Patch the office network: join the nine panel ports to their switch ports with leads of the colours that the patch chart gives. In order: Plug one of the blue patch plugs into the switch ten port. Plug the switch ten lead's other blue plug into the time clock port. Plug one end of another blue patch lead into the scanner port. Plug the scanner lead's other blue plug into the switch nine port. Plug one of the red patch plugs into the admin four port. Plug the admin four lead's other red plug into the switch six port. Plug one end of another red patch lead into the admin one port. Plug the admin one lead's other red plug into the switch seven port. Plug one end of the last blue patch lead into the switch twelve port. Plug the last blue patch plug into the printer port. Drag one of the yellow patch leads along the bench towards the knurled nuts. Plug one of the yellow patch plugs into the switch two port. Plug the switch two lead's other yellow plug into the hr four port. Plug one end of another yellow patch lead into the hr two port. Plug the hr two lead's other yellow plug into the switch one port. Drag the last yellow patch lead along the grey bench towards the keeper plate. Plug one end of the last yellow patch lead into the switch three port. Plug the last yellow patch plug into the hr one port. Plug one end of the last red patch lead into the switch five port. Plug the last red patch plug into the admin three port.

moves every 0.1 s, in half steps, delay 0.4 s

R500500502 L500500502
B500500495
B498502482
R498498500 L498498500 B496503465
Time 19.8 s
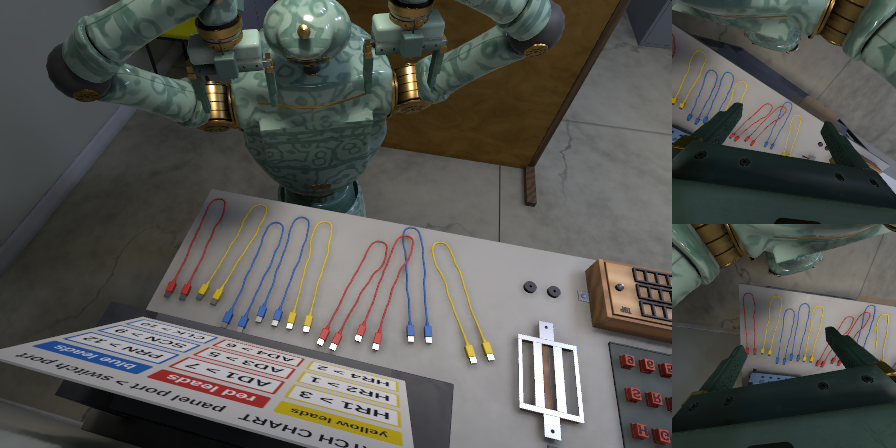C556 R456619395499600500599501513110e392599394 L528618407499600501599500513110e590599423

B495504451
B495506441
B495506436
B494506436
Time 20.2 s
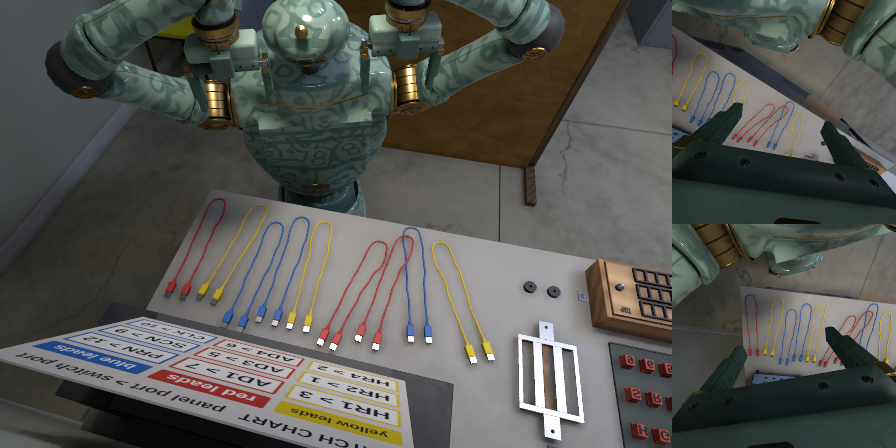C556 R453619396499600500600501509110e390599397 L526618405499600501600501509110e589599421

B494506442
B495504452
B497503467
B499502484
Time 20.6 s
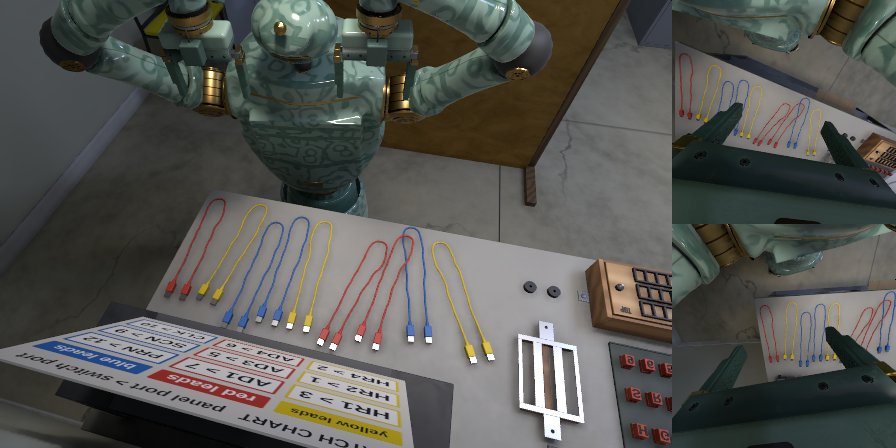C556 R441619405499600500600501491110e379599416 L514618401500600501600501491110e579599405

hold
hold
hold
hold
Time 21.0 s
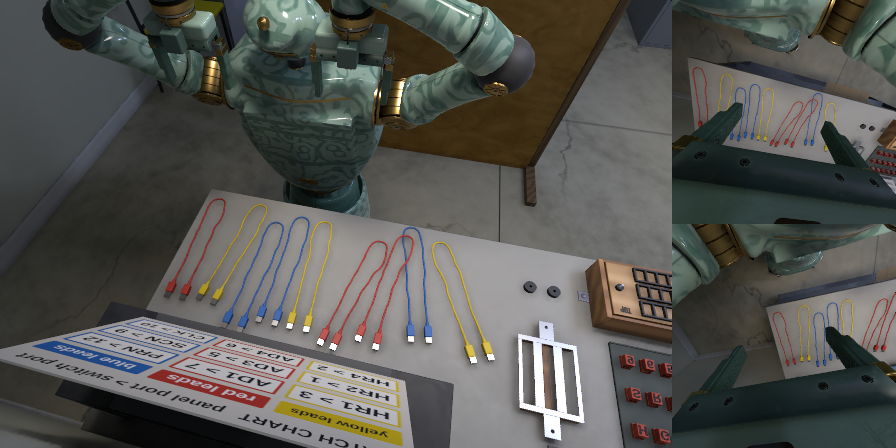C556 R433619413500600500598500478110e373599434 L505618399500600501598500479110e569599394

R501490504e501488510 L501490504e503488508
R502474506e504468522 L502474506e505470520
R503458508498500501500e506454528 L501458510498500501500e505454526
R502450506e507448527 L500450506e503450527
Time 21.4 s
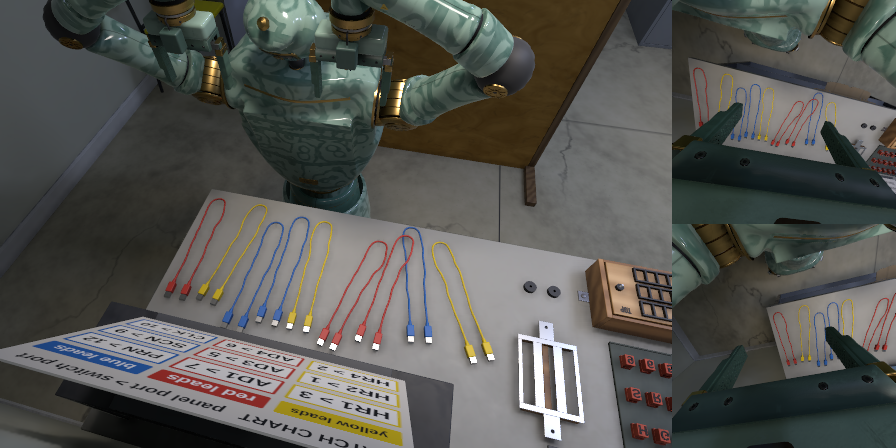C556 R433619413499600500598501478110e373599435 L505618399500600501598500479110e569599394

R501452502e509450525 L500452500e502450525
R499464496e504458518 L501464496e503458516
R498480494e501472508 L500480494502500499500e503472508
R499494496e499490503 L500494494
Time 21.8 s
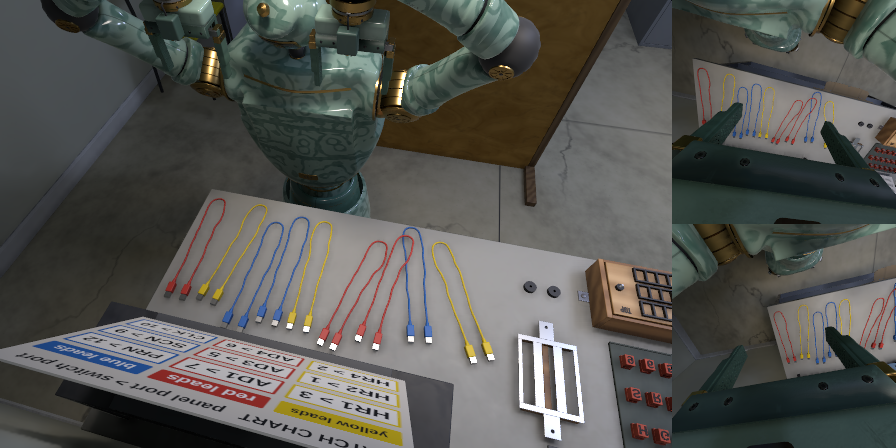C556 R433612414499600499598501478110e374593438 L505611400499600500598501479110e569593397

R499500496502500499500
hold
hold
hold
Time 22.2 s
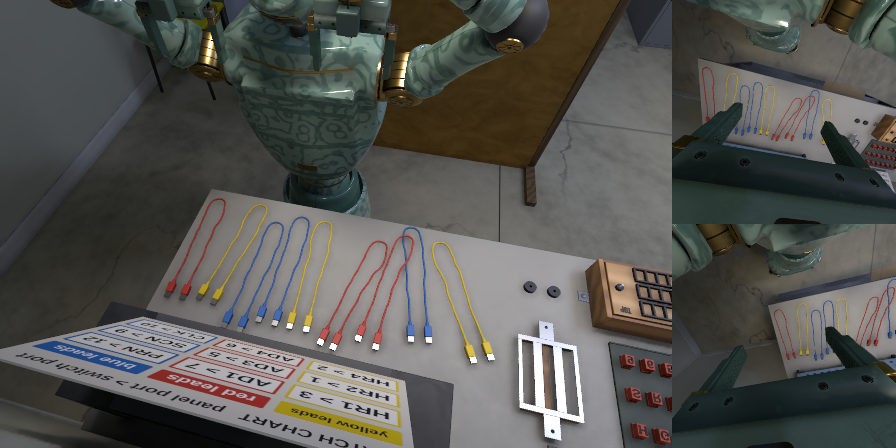C556 R433606414499600500598501478110e375583442 L505604400500600501598500479110e570584401

E504494
E515478
E526461
E529458
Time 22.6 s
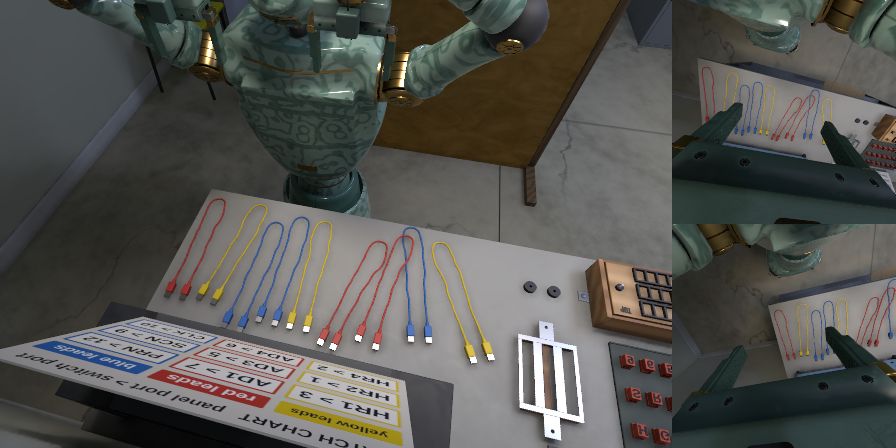C556 R433606413499600500598501478110e375583442 L505605399500600501598500479110e570584401

E520470
hold
hold
hold
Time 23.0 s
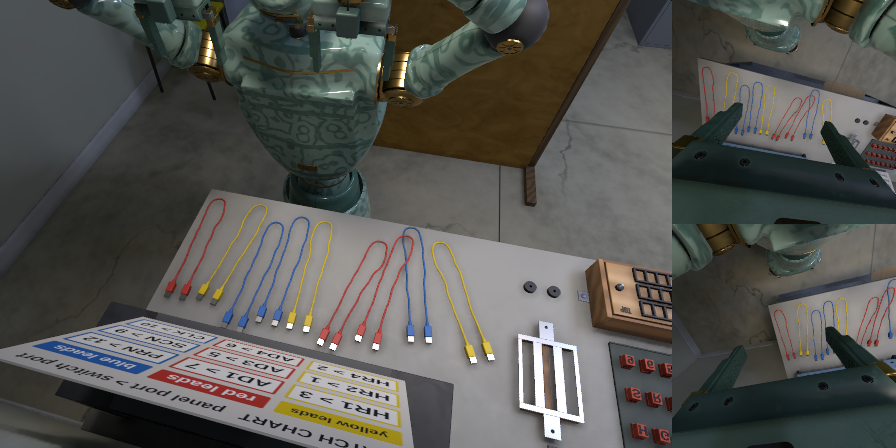C556 R433606413499600500598501478110e375583442 L505605399500600501598500479110e570584401

hold
hold
hold
hold
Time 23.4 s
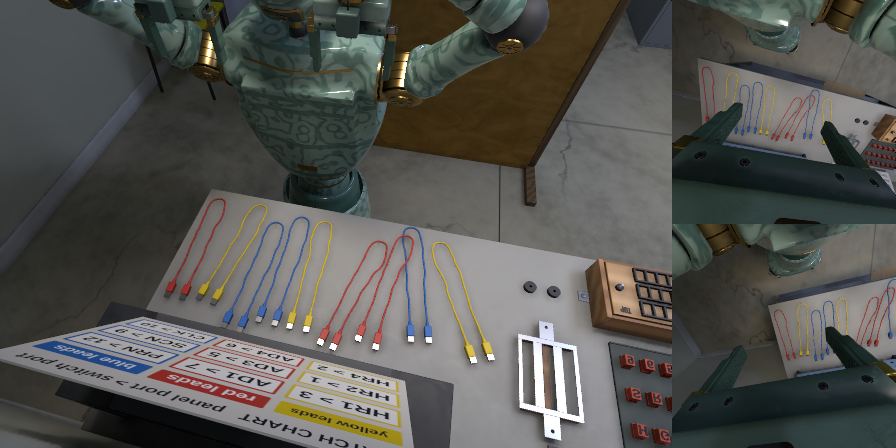C556 R433606413499600500598501478110e375583442 L505605399500600501598500479110e570584401

L498500500
L496504499502502502500
L491506498503504503500e501504494
L489510496506506507500e503506495
L485512497508508508500e504510491
L479514497511508512500e501512487
L472516496512508516500e503514485
L469518497514508517500e504516483
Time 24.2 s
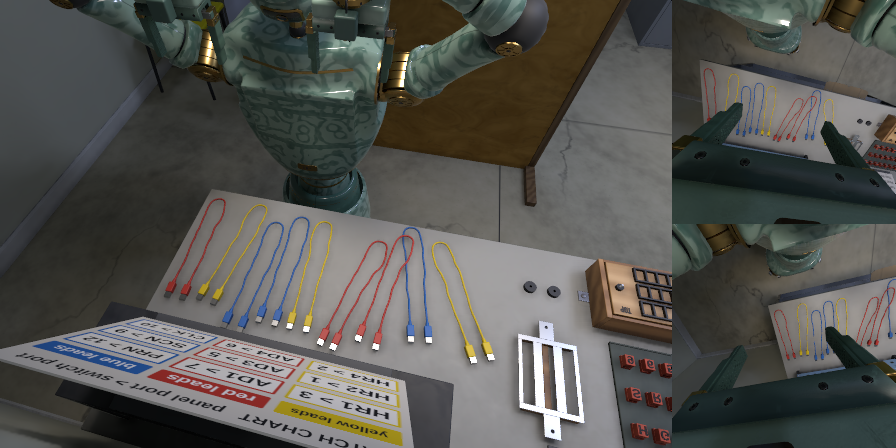C556 R433606413499600500598501478110e375583442 L504605399498600502597502477110e570584400

L461518500519508522500e502518481
L454518504523506528500e504522481
L448514507527504531500e505526478
L443506511530500534500e505526478
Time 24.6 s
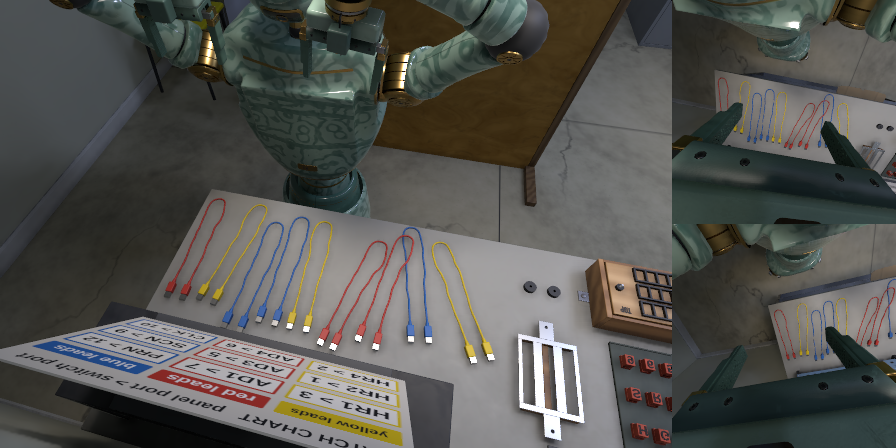C556 R433606413499600500598501478110e375583442 L499609398490599510595513472110e570587398

L437498510535494537500e505528478
L432490509539488538500e505530478
L429480503546482541500e507532478
L427468496550476542500e507534478
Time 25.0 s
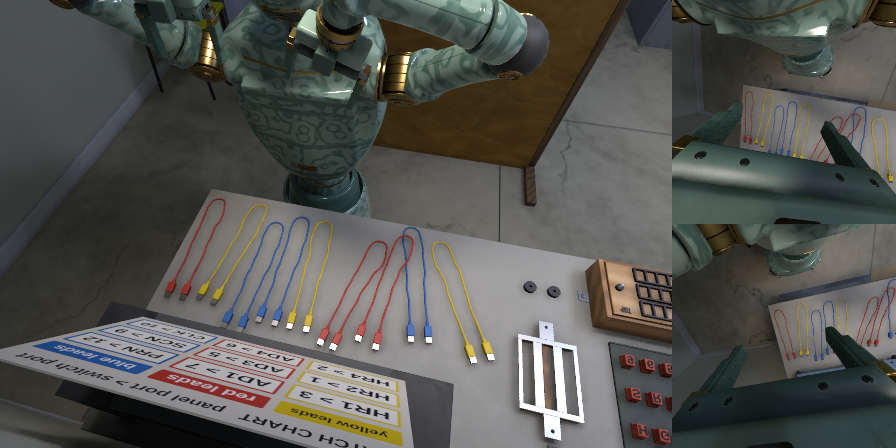C556 R433606413499600500598501478110e375583442 L489613398472592528589535472110e571591393

L429456483554470541500e505536478
L429450467558464538500e506532482
L433448447561458536500e504532483
L441450427563452533500e505530485
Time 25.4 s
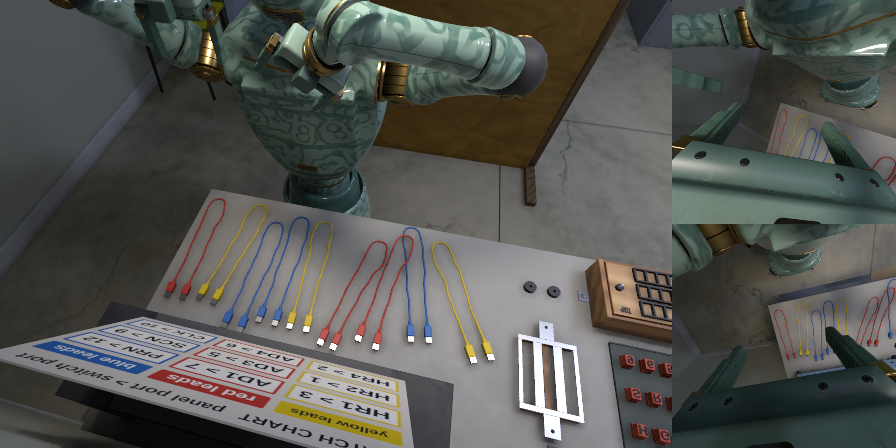C556 R433606413499600500598501478110e375583442 L474611400446569549576564494110e572597389

L448460405565446526500e508528488
L458474384568442522500e504524489
L469496370569440515500e501526487
L481520361570438509500e504526489
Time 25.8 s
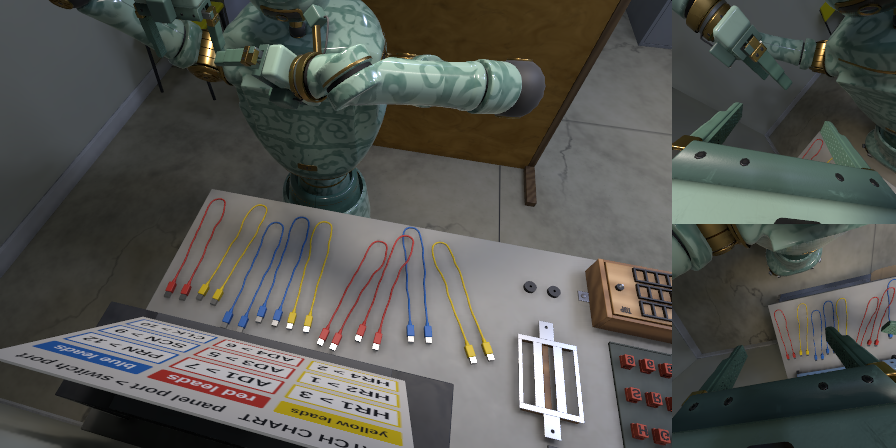C556 R433606413499600500598501478110e375583442 L459600392418527551551574543110e572604384

L495546358568436503500e500522490
L507570365567438495500
L518588377563440490500
L528600395558440485500e494514491
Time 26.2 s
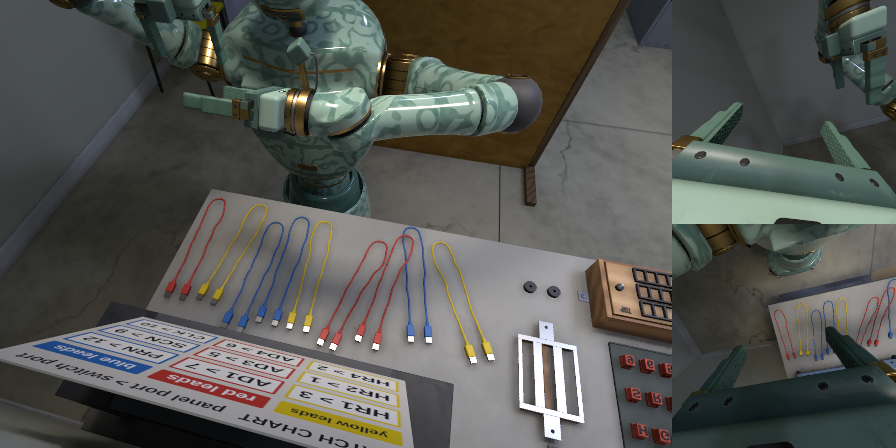C556 R433606413499600500598501478110e375583442 L449595368402495517513545589110e572609382

L536606414553444480500e490508492
L543608435550448475500e489496496
R500500502 L547602453543452470500e487488499
L551592470538458467500e481484498
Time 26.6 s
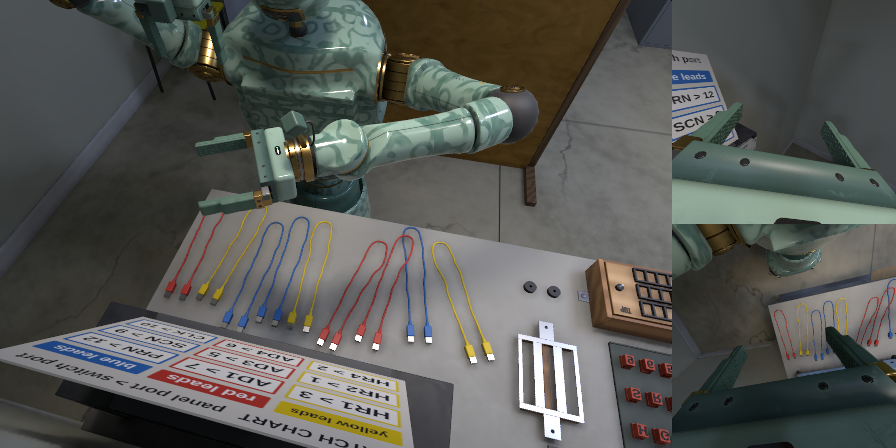C556 R433606413499600500598501478110e375583442 L450610338405501469469497595110e571612380

L554582484534462468500e484484500
L556572496529466467500e482482500
L554560504526470468500e480480500
L551548509522474469500e484478503
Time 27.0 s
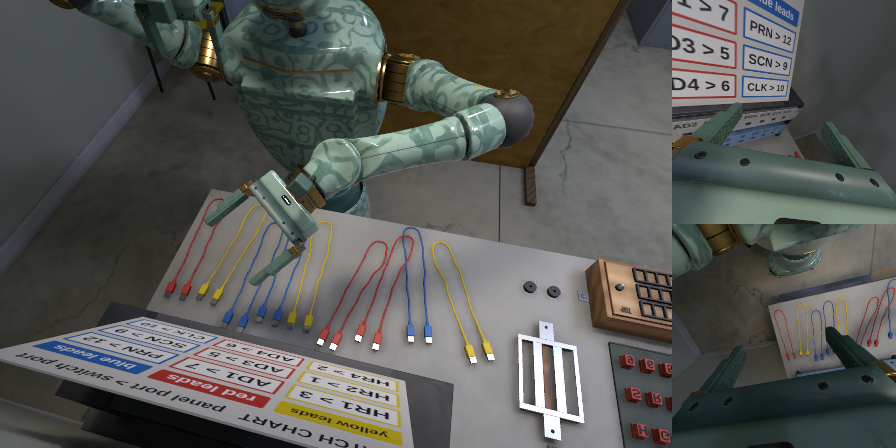C556 R433606413499600500598501478110e375583442 L459634323426534442433474570110e569613378

L548540514520478471500e482482502
L542532515517482474500e484484502
L538524514514486479500e486484503
L532518515512488481500e490488502
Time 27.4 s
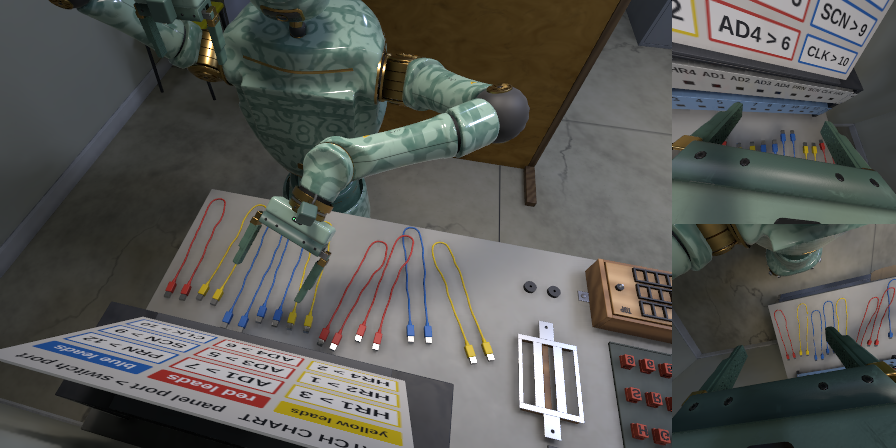C556 R433606413499600500598501478110e375583442 L471651321454563437412480544110e566610378

L525512513509490484500e490492500
L516506509506494489500
L509502504
hold
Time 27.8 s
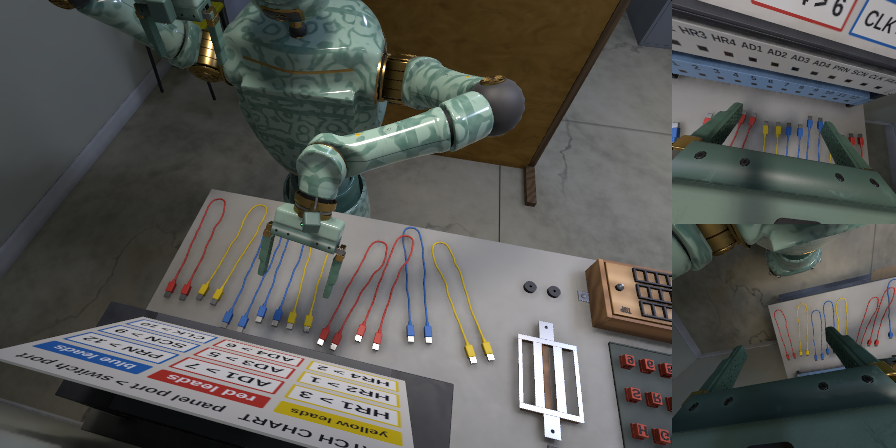C556 R433606413499600500598501478110e375583442 L481659324476577441405493530110e564606379

L500500502
hold
hold
hold
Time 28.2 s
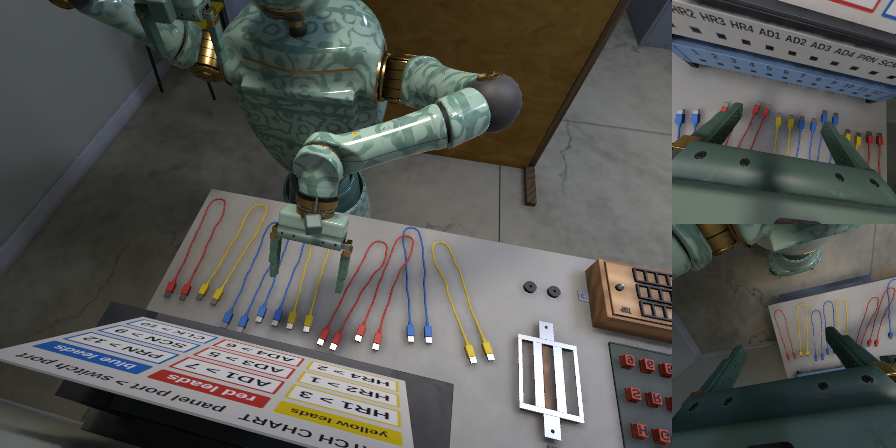C556 R433606413499600500598501478110e375583442 L485661326485582444403500525110e562605379

hold
L500498502
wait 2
L528494496494498501500
L555488490486496503500
L563488488484496503500
L553490490486498503500
L530494495492498502500
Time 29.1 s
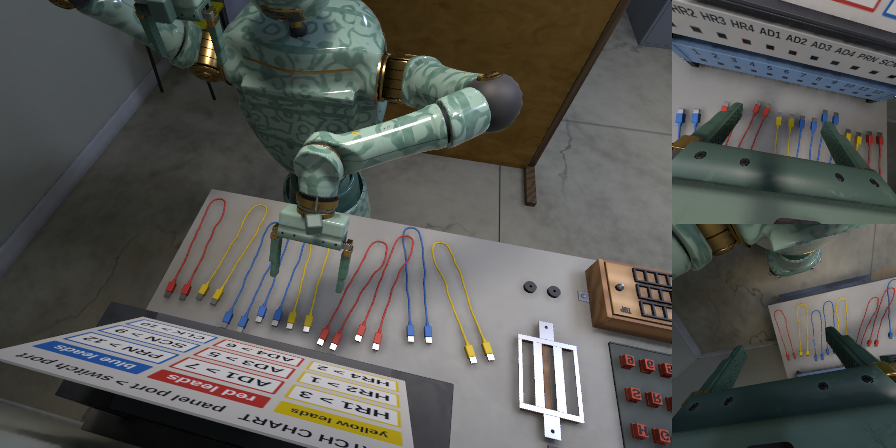C556 R433606413499600500598501478110e375583442 L485661326486582444403500525110e562605379

L510498500
hold
hold
hold
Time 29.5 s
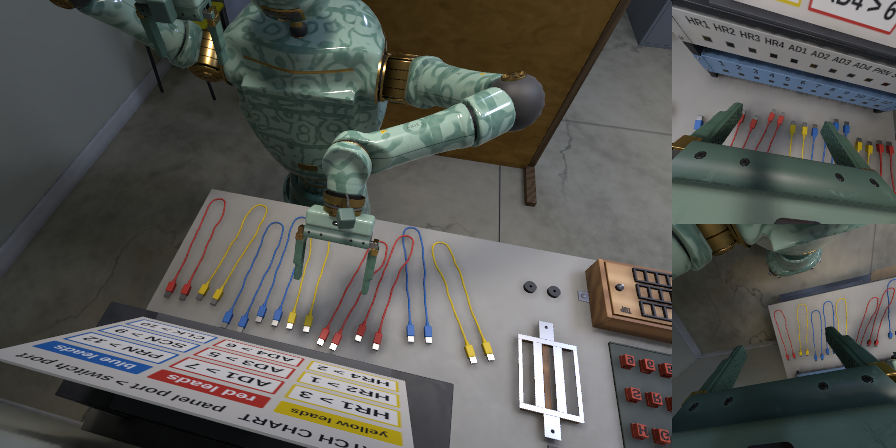C556 R433606413499600500598501478110e375583442 L497658324485575436403500523110e574608383

R502500500
R503502497500500498500
R507504494501500496500e500502498
R512506491503498493500e502500498
R518508488502498489500e500504492
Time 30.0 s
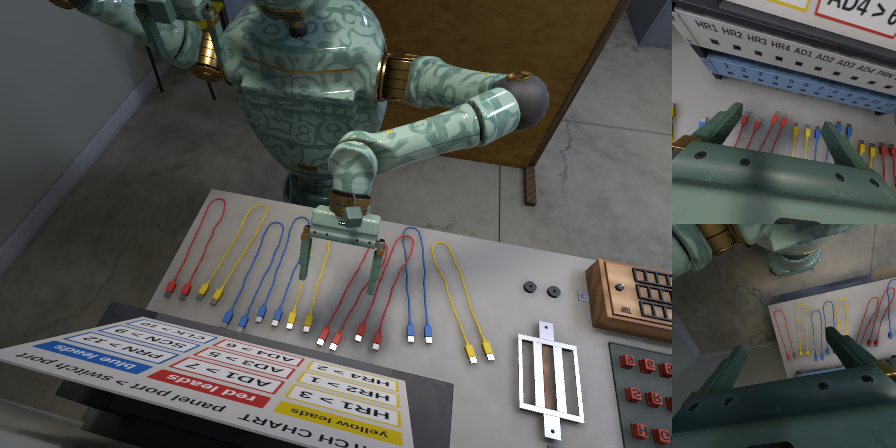C556 R433606413499600500598501478110e375583442 L499658324485575435402500522110e575608384

R523512485503500487500e499506488
R529514481505500485500e501506485
R536514480506502480500e502508483 L500498500
R544514478507504476500e500510484
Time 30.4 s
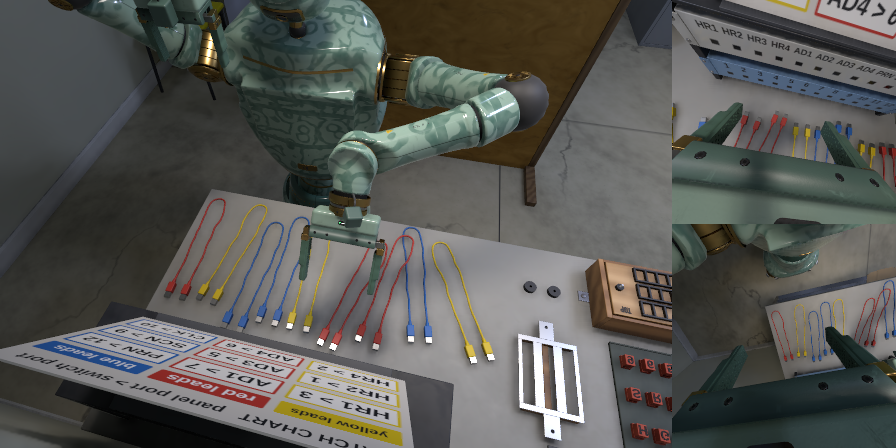C556 R435607411502600501598498479110e375584441 L498658324485575435402500522110e575608384

R552514476510506471500e502512481
R560512474513508466500e502514479
R568508473514514462500e499516478
R574502471517520457500e499516478
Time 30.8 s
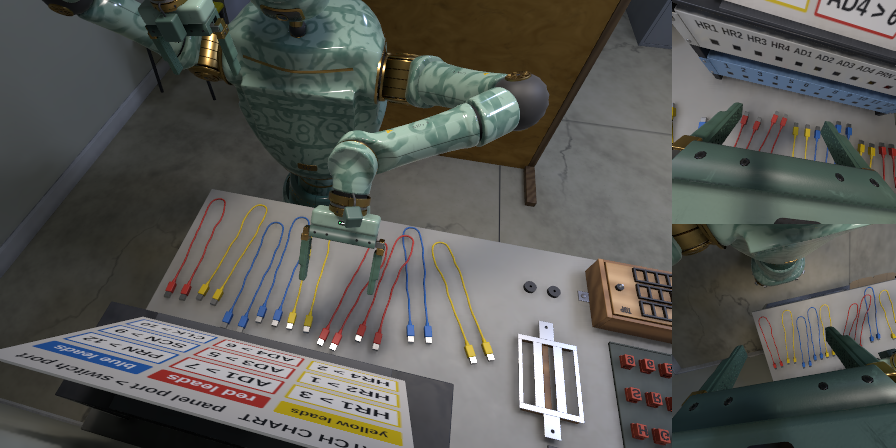C556 R441610407514599505597488478110e375585438 L498658324485575435402500522110e575608384

R577494467522524452500e499518476
R579486458526530451500e499520476
R577478450531536448500e500522473
R574472438537542447500e500524473
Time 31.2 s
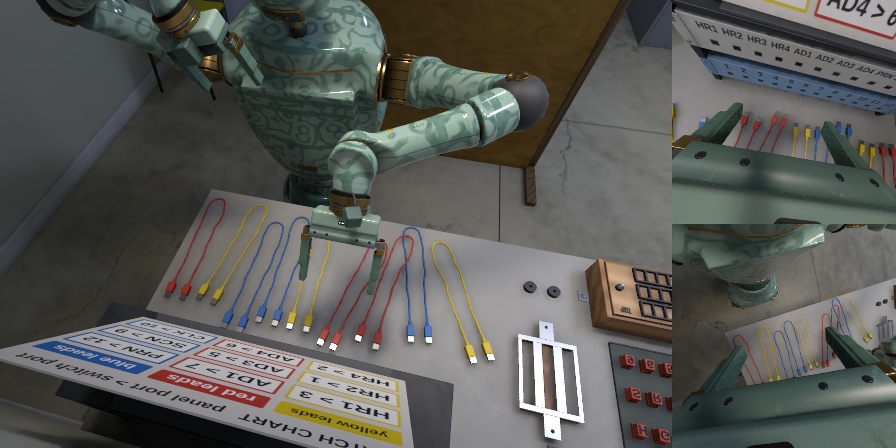C556 R454613401537592511590467470110e376587433 L498658323485575435402500522110e575608384

R565468424541550446500e500526473
R553466408546556447500e499526476
R539470391552560447500e500528473
R521480374556564449500e500530473
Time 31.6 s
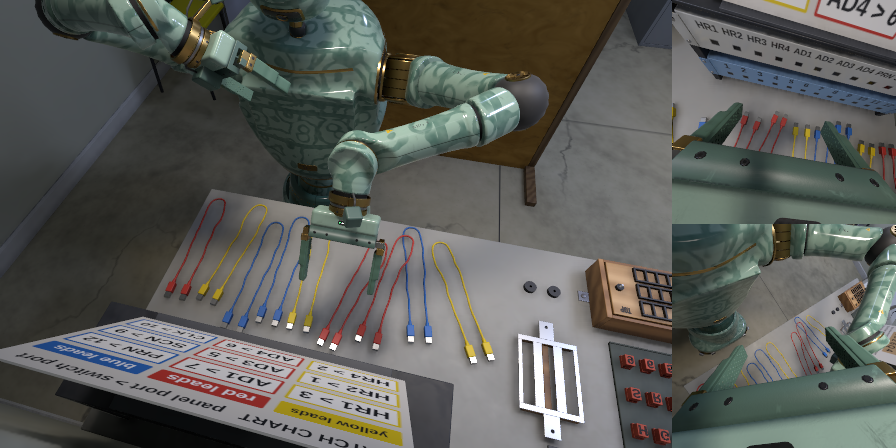C556 R471611392570570515564448444110e377591428 L498658324485575435402500522110e575608384

R500496361561568450500e501530475
R480514355561570452500e503530475
R469526361558570456500e507528474
R467530380549566464500e509522477
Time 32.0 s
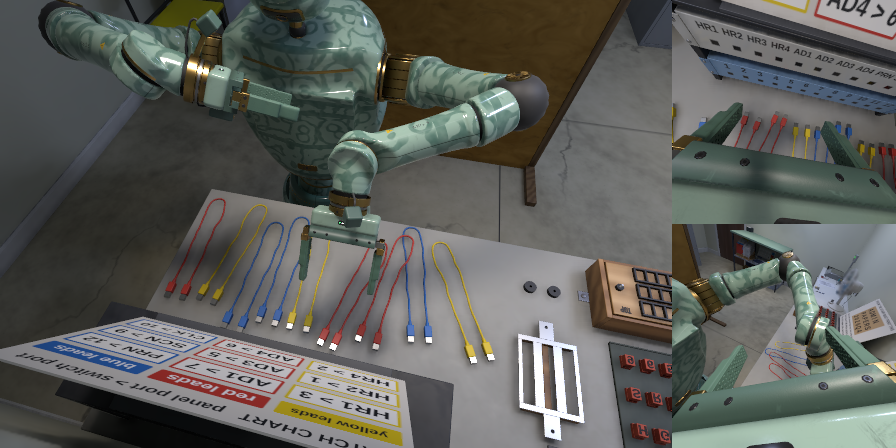C556 R484605372594534499514458410110e378596421 L498658324485575435402500522110e575608384

R468534403541564472500
R466548420539562481500e516510482
R461564435539558491500e520500487
R455574455539554502500e518498490
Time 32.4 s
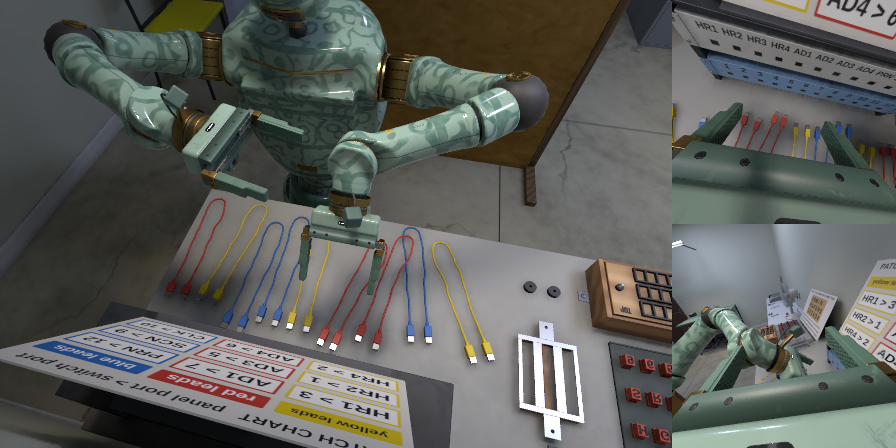C556 R481607342591509459458505409110e380602416 L498658323485575435402500522110e575608384

R451580474537550510500e515494495
R449584493536546516500e518490496
R450584507535542521500e521488495
R449582518536536523500e520486498
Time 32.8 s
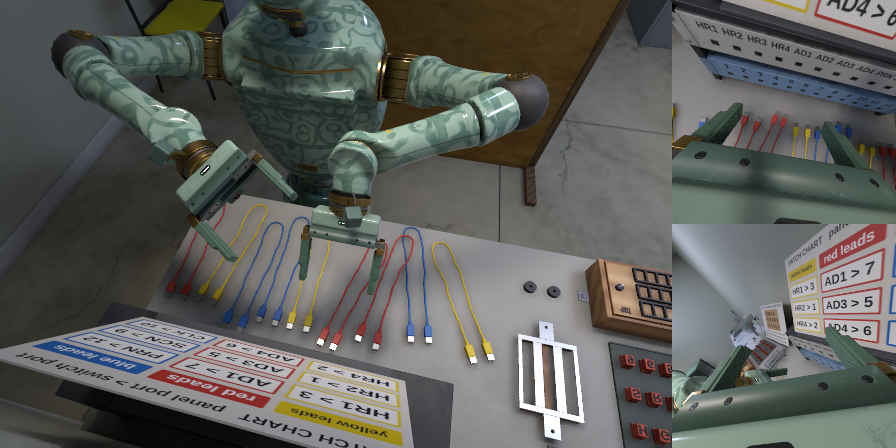C556 R474617323565515426427537443110e383604412 L498658324485575435402500522110e575608384

R451576529534532525500e518488498
R453568537532528526500e518492496
R456560541532524524500e518492496
R462550541530520522500e516490498
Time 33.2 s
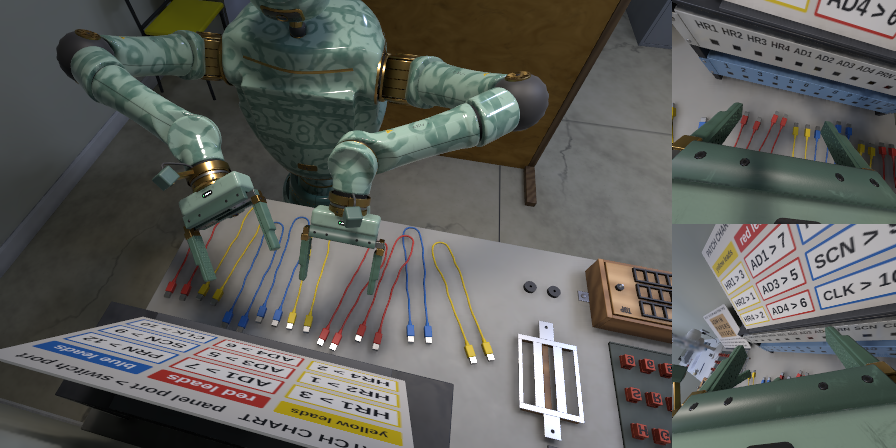C556 R462635320534541416410539483110e387603411 L498658324485575435402500522110e575608384

R466540540526516523500e514494497
R469532538521512522500e512496497
R475526534518508516500e510496498
R482520529515506513500e508494500
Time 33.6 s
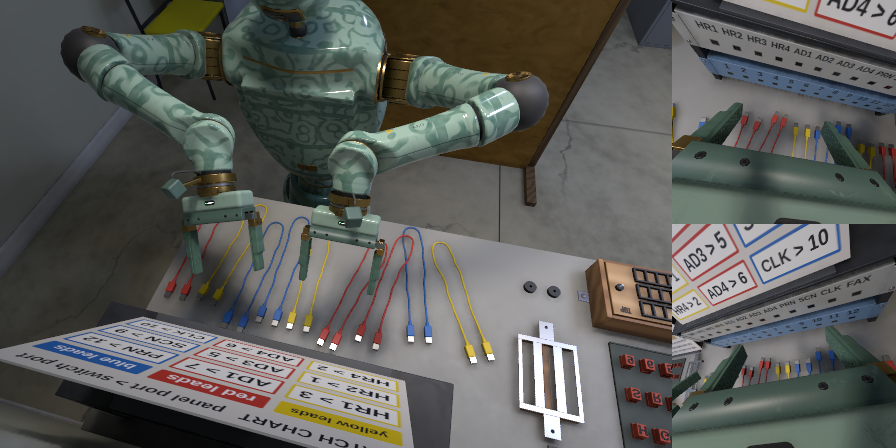C556 R452651326507565424403524511110e390601410 L498658323485575435402500522110e575608384

R486512521512506510500e508498498
R492506512508504507500
R497500505
hold
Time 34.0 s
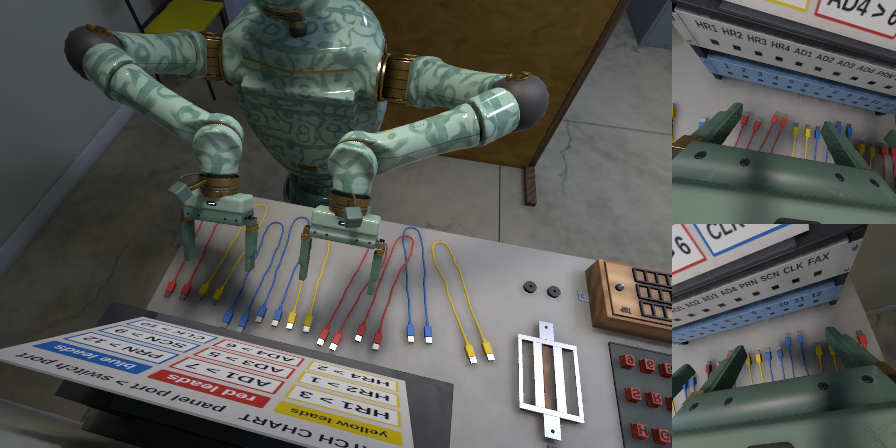C556 R445659334489576436403506524110e392600410 L498658323485575435402500522110e575608384

hold
hold
R500504500500500500460
R500524500496500501460
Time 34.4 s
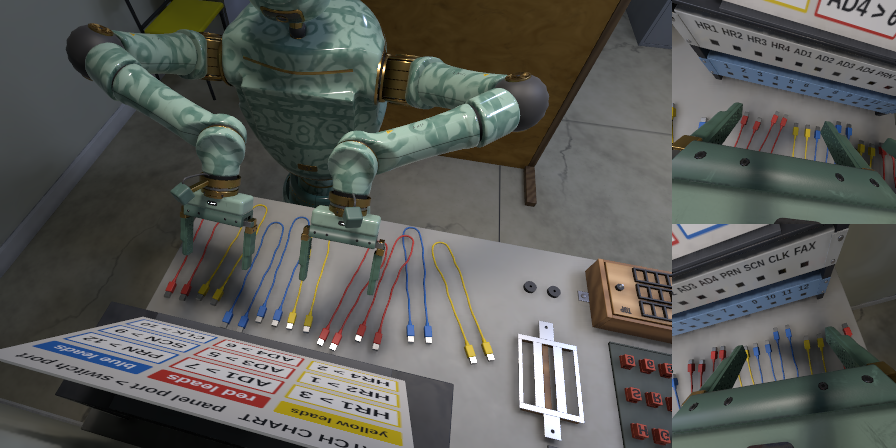C556 R443661337484579441404500527110e393600410 L498658323485575435402500522110e575609384

R500546500490500502460
R498568498486500503460
R500580498485502505468
R500586498485502505500
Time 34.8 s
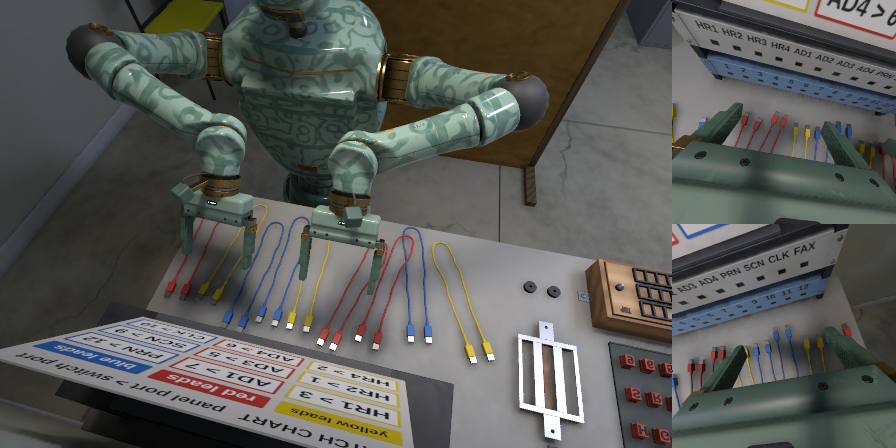C556 R443661337484579441404500527099e393600410 L498658323485575435402500522110e575609384

R500582498484500503500
R498566500486500503500
R498548500490500502500
R500528500494500501500
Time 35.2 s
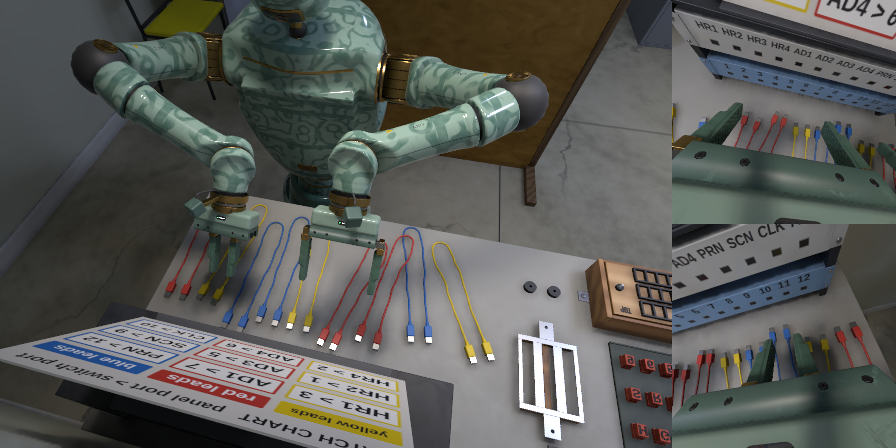C556 R443675336481573434404500527027e394606405 L498658324485575435402500522110e575609384

R500514500
R498504500498500500500
R498502502
hold
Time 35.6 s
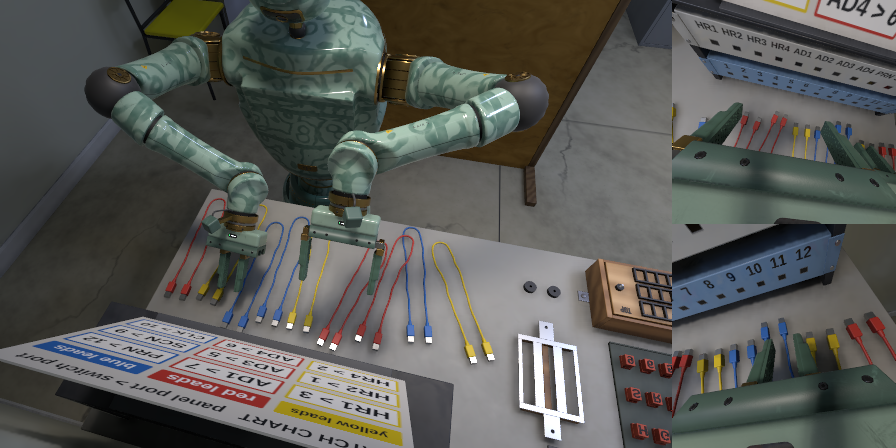C556 R442690336480566427404500527027e397615401 L498658323485575435402500522110e575609384

hold
hold
hold
hold
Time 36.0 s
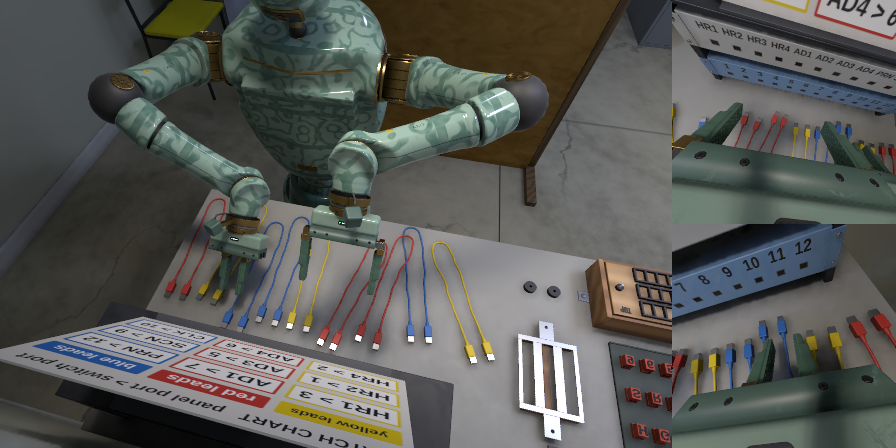C556 R442692336480564426404500527027e397617400 L498658324485575435402500522110e575609384

R498496502
hold
R500498502
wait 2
R498510480500498500500
R493522461
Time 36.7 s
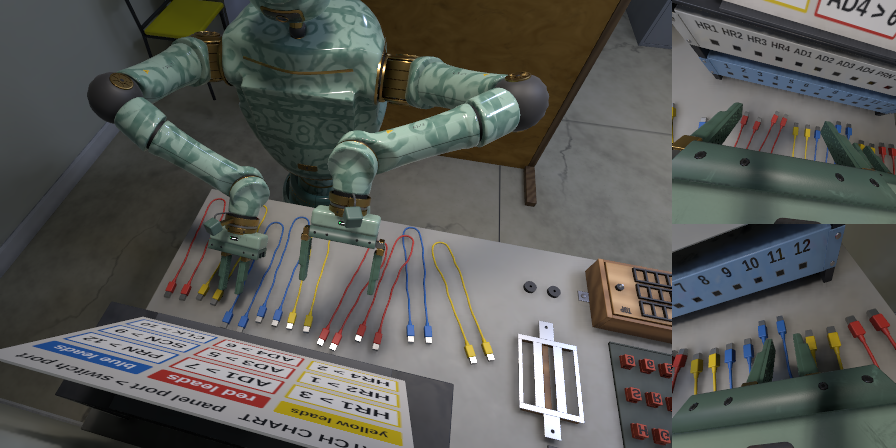C556 R442692336480564426404500527027e397617400 L498658324485575435402500522110e575609384

R494524462500498500500
R493522471
R495518477
R496518480
R497512486
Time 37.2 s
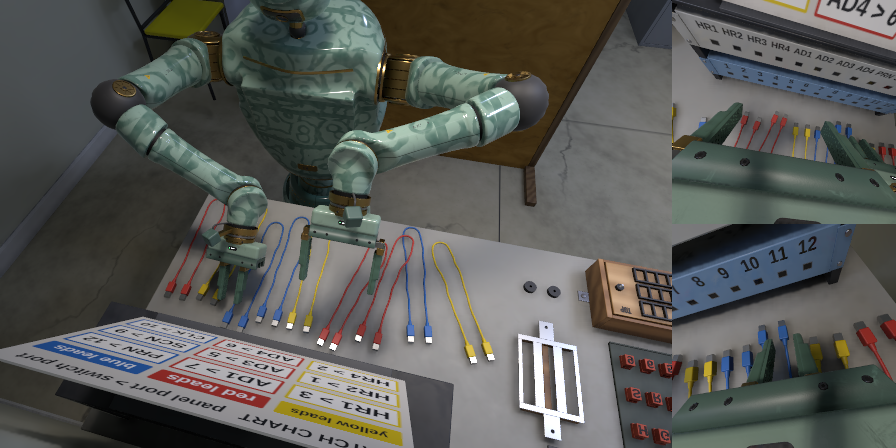C556 R441695331480565426403500526027e397620399 L498658323485575435402500522110e575609384

R499510494
R499506496
R500506498
hold
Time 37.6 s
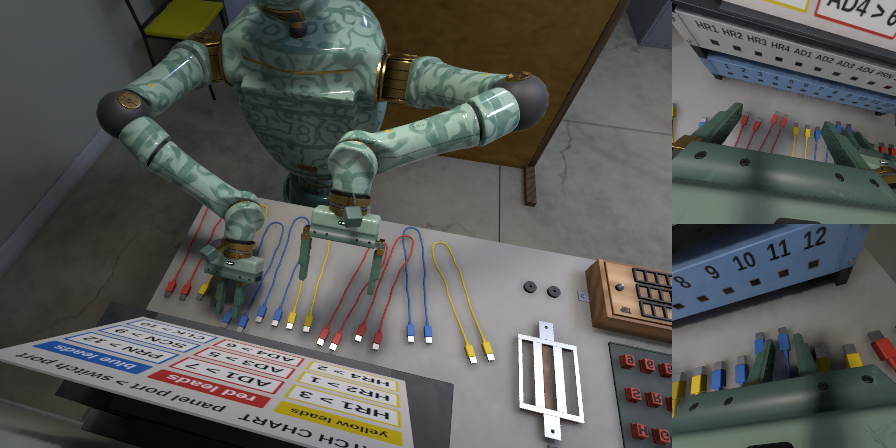C556 R440699326480565426403500526027e398625398 L498658324485575435402500522110e575609384

R498500500
R498500500500500500473
hold
R500500500
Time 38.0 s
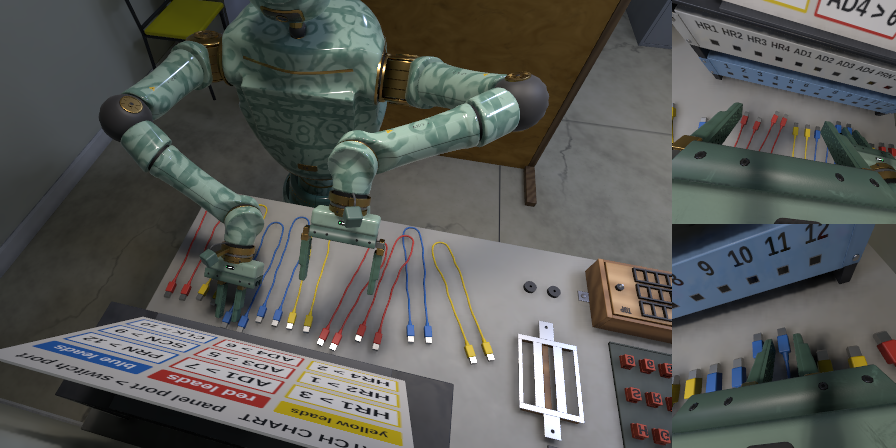C556 R440701325481564426403500526027e398627397 L498658324485575435402500522110e575609384

hold
R501496504 L495500503500500500460
R502478518 L471500508500500500460
R503456534 L442500515502502498460
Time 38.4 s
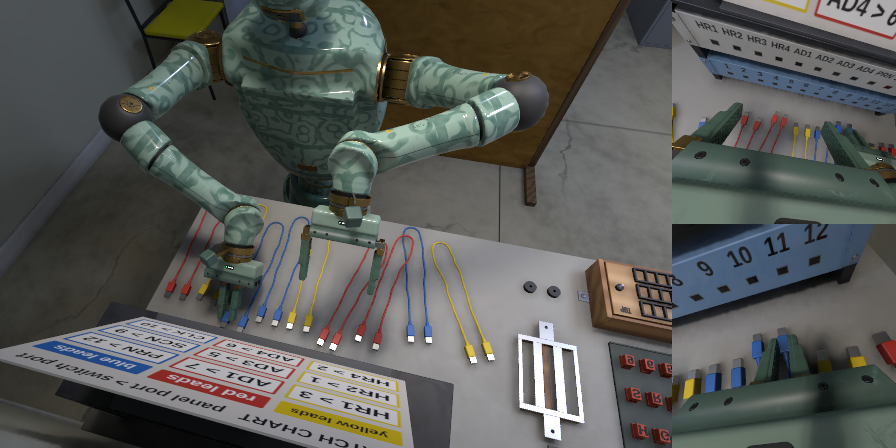C556 R440701325481564426403500526014e398627397 L498658324485575435402500522110e575609384

R494446557500500500500 L417502523503502497460
R481450572e468442530 L405504525504502499462e411474479
R465458573506500499500 L401504526504502499500e406476484
R450466571514500497500 L402506528504502499500e403484487
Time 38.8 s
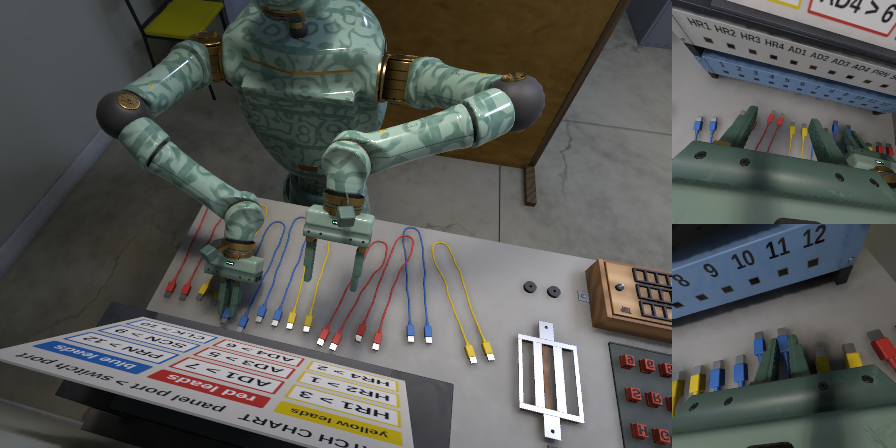C556 R440698327481564426403500525014e397625398 L494658324485575435402500522070e573608383

R434476564518500496500 L401516526
R425482558520500496500 L405526523498502502500
R424484554521500495500 L422550517495502503500
R427484551521500495500 L441572511488502503500
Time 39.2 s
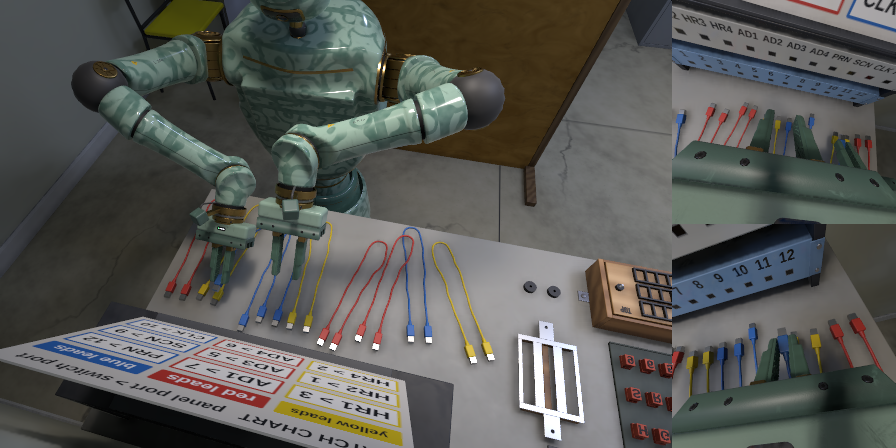C556 R435688342482566428403501525014e390614404 L473660330486577438403501523027e554603378

R440488544518500496500e442504560 L468588503484502503500
R456490532514500497500e453516545 L487594497483502506500
R477494517e473514525 L499582496483500506500
L502566498487500505500
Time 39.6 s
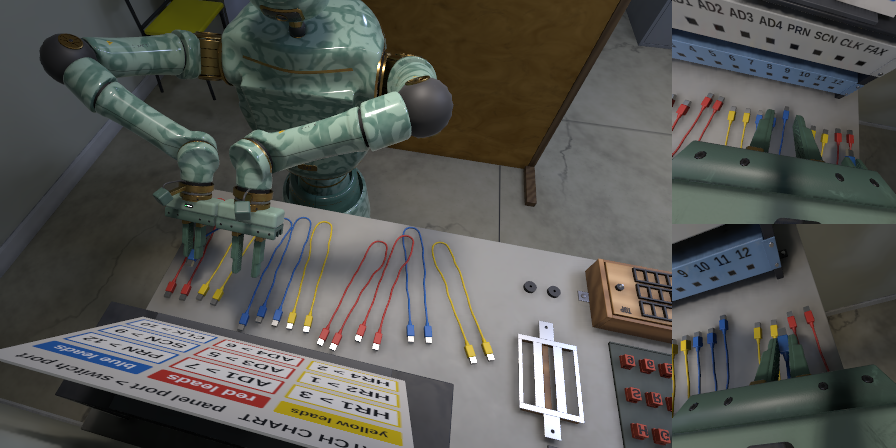C556 R419684354484577438403500525014e373608418 L454669334485576437403501524027e534604375

R498500502 L502542500492502502500
L502522500496502501500
L502508500498500500500
hold
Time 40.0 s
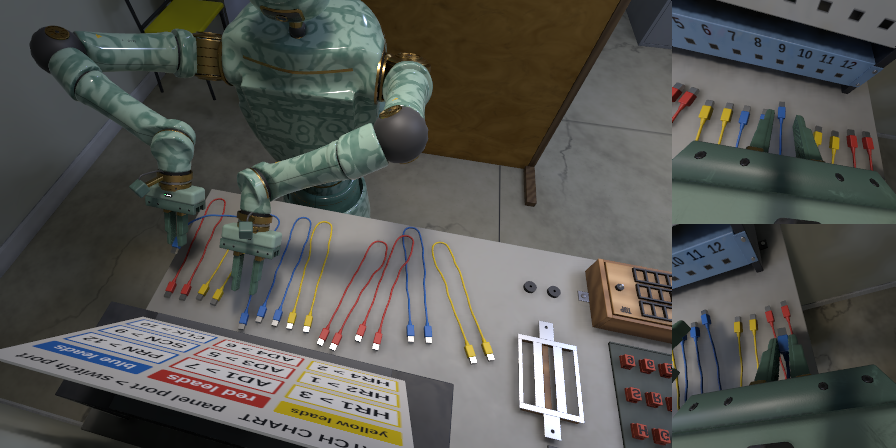C556 R411682360486582444403500525014e362610428 L451687334482567428403500524027e526615372

hold
L496510493500490500500
L492520481500480500500
L489526478500482500500
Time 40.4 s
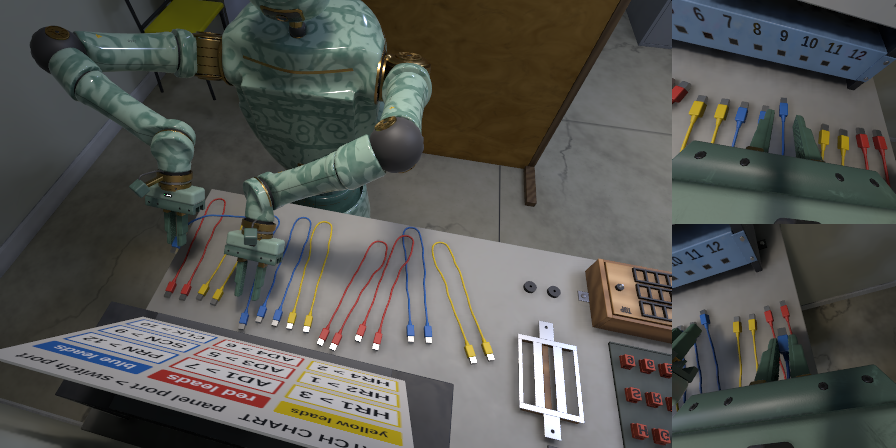C556 R411683360486582444403500525014e362610428 L451692334481565426403500525027e525620371

L491524477500488500500
L497522476498494500500
L499522476
L498518484500500500500
